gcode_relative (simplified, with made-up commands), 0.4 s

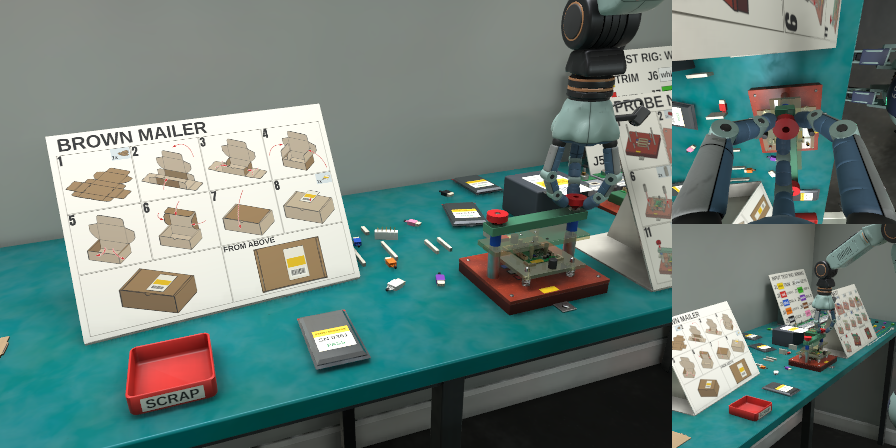R 382 -62 133, 0 0 -100, -83 56 0, 22, tips 0 -18 146, 18 11 146, -16 8 146. Base. Camera -232 486 424, 89 -24 -39, -28 -96 -5

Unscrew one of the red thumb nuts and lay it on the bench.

G91 G1 X-2.4 Y-0.5 Z1.0 A-0.1 B0.1 C-3.3 S27.6
M100 (thumb) 0.0 -16.0 6.2
M100 (index) 19.4 12.7 8.5
M100 (middle) -20.4 7.2 8.7
